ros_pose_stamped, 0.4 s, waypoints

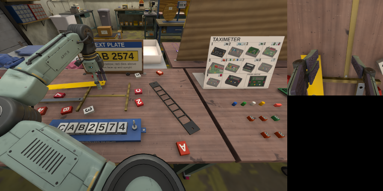R 699 245 69, 0 -3 -100, -100 -7 1, 71. Base. Head 0 45. Camera 238 0 421, 71 0 -71, 0 -100 0
pose: {position: {x: 0.6987, y: 0.2452, z: 0.0692}, orientation: {x: 0.731, y: -0.682, z: 0.010, w: 0.014}}
gripper: {position: 0.0707}
base: {forward: 0.0000, left: 0.0000, turn_left: 0.000}
head: {pan: -0.002, tilt: 0.783}

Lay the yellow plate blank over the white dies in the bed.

pose: {position: {x: 0.7861, y: 0.2975, z: 0.0598}, orientation: {x: 0.736, y: -0.677, z: 0.013, w: 0.007}}
base: {forward: -0.0001, left: 0.0001, turn_left: 0.000}
